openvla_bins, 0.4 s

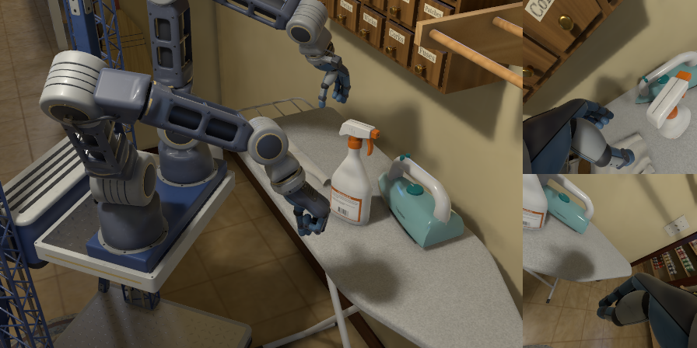R 88 109 1148, -13 81 57, 98 20 -8, 0, tips 11 33 104, 16 41 105, 5 36 60, -8 34 54. L 166 -171 1391, -8 90 44, -72 25 -64, 55, tips 12 -6 105, 17 -73 105, 3 -74 105, -11 -74 102. Camera 1825, -2 -82 -57

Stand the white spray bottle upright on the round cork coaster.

134 150 72 127 170 129 0 128 128 128 128 128 128 128 128 128 128 128 128 165 144 86 154 116 103 176 128 128 128 128 128 128 128 128 128 128 128 128
